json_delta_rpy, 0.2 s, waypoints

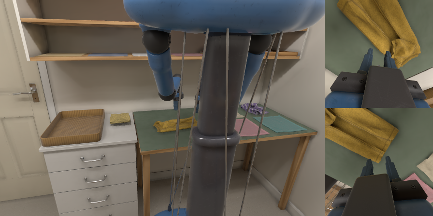R 519 -128 110, 3 12 -99, 82 -57 -5, 35. L 561 30 117, -12 -1 -99, -82 57 9, 32. Base. Camera -725 264 620, 93 -9 -36, -9 -100 2

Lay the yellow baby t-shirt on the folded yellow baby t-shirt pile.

{"right": {"position": {"x": -6.0, "y": -2.1, "z": 5.5}, "rotation": {"roll": 1.1, "pitch": -1.2, "yaw": -8.0}}, "left": {"position": {"x": 3.7, "y": -15.7, "z": 3.5}, "rotation": {"roll": -1.0, "pitch": -1.1, "yaw": -5.0}}, "base": {"forward": 0.1, "left": 0.0, "turn_left": 0.0}}
